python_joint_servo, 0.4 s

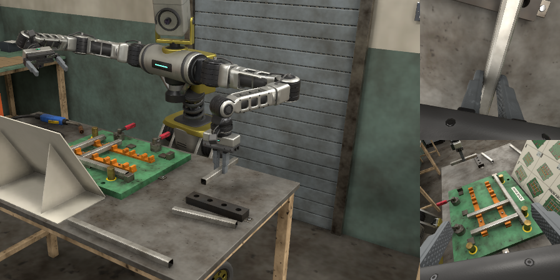R joints 101 73 -90 86 -25 82 -74, 437 -270 303, 2 91 -42, 100 -2 0, 110. L joints 97 104 -101 116 -93 88 23, 281 475 84, -1 0 -100, 19 -98 0, 20. Torso joints 363. Base. Camera 1321 1393 726, -68 -63 -36, -69 73 2
right.servo_j([1.770, 1.279, -1.576, 1.498, -0.435, 1.436, -1.292])
right.gripper.move(0.110)
left.servo_j([1.701, 1.819, -1.757, 2.027, -1.627, 1.537, 0.405])
left.gripper.move(0.020)
torso.move(0.363)
base.move(0.000, 0.000, 0.000)

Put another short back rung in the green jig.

right.servo_j([1.770, 1.280, -1.575, 1.497, -0.434, 1.437, -1.291])
left.servo_j([1.660, 1.540, -1.738, 2.075, -1.603, 1.504, 0.727])
left.gripper.move(0.000)
